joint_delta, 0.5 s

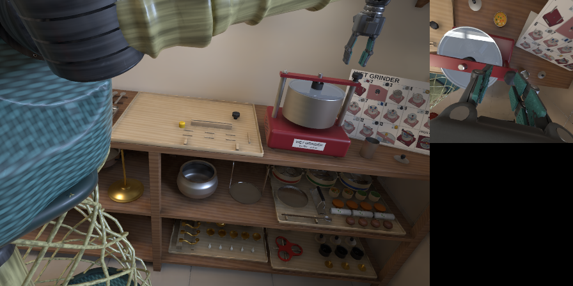R joints 107 31 61 53 114 83 -12, 985 -366 360, 0 0 -100, 47 -88 0, 45. Torso joints 788. Base. Camera -119 -574 581, 69 49 -54, 63 -77 10

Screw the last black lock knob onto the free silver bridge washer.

R514496517618482481411505 B500500500
